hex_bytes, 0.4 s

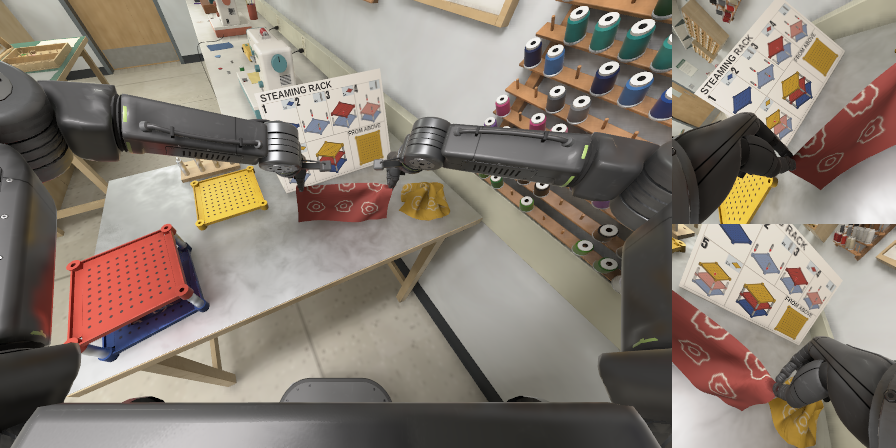R 139 410 450, 0 100 0, -4 0 100, 0, tips 12 34 103, 14 45 104, 6 38 53, -8 36 47, -18 35 43. L -87 410 441, 0 100 0, 5 0 -100, 0, tips 12 -34 105, 14 -45 106, 6 -37 53, -8 -36 47, -18 -35 42. Base. Head 0 52. Camera 565, 0 79 61, 100 0 0

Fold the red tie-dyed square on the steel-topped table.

82A7CE80A7FA7F7851FFF8008008008008008008008008008008008008008008007D77E58067F17FD852FFF800800800800800800800800800800800800800800800800800800800800
